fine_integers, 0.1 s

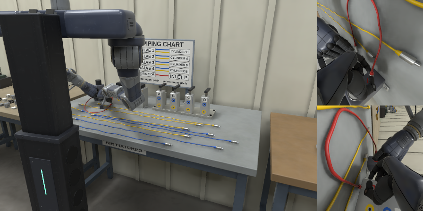R 648 169 882, 77 -4 -64, 17 98 14, 0, tips 18 35 106, 19 54 108, 6 44 74, -10 40 66, -21 39 60. L 685 285 888, 79 7 -61, 21 90 38, 2, tips 17 -33 107, 19 -56 108, 7 -45 64, -10 -43 57, -22 -42 52. Base. Camera -701 -522 1366, 92 23 -33, 24 -97 0
64826,16909,88217,2689,22477,697,0,1779,3547,10639,1912,5409,10810,624,4354,7375,-977,4022,6609,-2132,3930,5955,68538,28516,88821,4525,21967,3160,206,1704,-3305,10736,1903,-5567,10842,655,-4456,6383,-995,-4292,5704,-2216,-4202,5181,0,0,0

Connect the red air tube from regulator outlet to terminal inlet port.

65171,16803,88264,2697,22480,699,57,1732,3765,10636,1891,5112,10784,619,4361,7393,-985,4022,6558,-2105,3921,5913,68554,28495,88812,4528,21974,3161,0,1777,-3728,10520,1992,-4984,10530,657,-4454,6392,-1000,-4298,5703,-2188,-4197,5189,0,-3,-1
